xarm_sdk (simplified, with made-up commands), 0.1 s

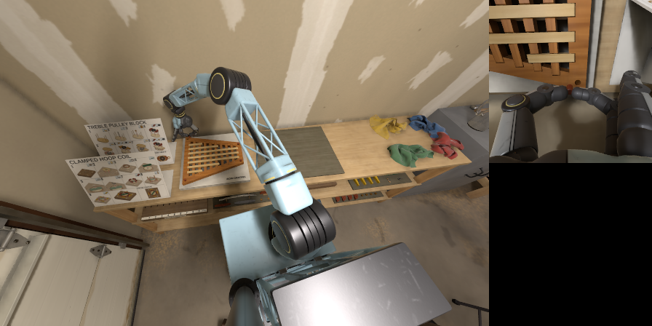R 841 342 90, -1 0 -100, 21 98 0, 5, tips 0 -16 158, 30 102 174, 0 12 160, -30 99 175. Base. Head -16 57. Camera 8 185 930, 52 -15 -84, -27 -96 0
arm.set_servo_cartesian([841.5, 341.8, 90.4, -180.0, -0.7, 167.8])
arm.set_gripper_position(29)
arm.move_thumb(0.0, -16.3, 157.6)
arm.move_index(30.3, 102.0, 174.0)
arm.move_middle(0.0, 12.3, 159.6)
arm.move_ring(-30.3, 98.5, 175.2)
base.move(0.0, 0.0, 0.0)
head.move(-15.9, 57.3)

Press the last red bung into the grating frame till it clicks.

arm.set_servo_cartesian([845.0, 353.8, 83.8, -180.2, -0.5, 167.8])
arm.set_gripper_position(0)
arm.move_thumb(0.0, -13.1, 155.7)
arm.move_index(30.3, 108.6, 169.3)
arm.move_middle(0.0, 7.7, 157.3)
arm.move_ring(-30.3, 99.2, 174.7)
